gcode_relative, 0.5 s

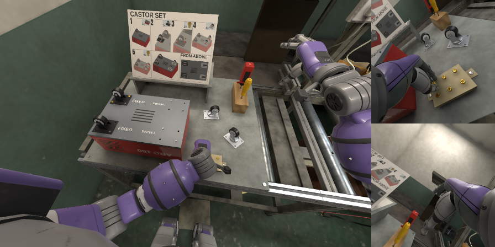R 549 -239 373, 70 12 -71, 70 13 71, 96, tips 15 -12 123, 21 106 124, 4 106 125, -13 107 122. L 341 -30 33, 1 0 -100, -100 -1 -1, 10, tips 15 -35 125, 21 -60 125, 4 -59 126, -12 -59 122. Base. Head 9 55. Camera 90 11 632, 57 9 -82, 15 -99 0

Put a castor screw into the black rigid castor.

T2 G91 G1 X-0.1 Y0.0 Z-0.5 A0.0 B0.0 C0.0 S0.0
T2 M100 (thumb) 0.1 -5.3 -1.3
T2 M100 (index) 0.1 3.3 -0.5
T2 M100 (middle) -0.1 3.1 -0.4
T2 M100 (ring) 0.0 6.4 0.1
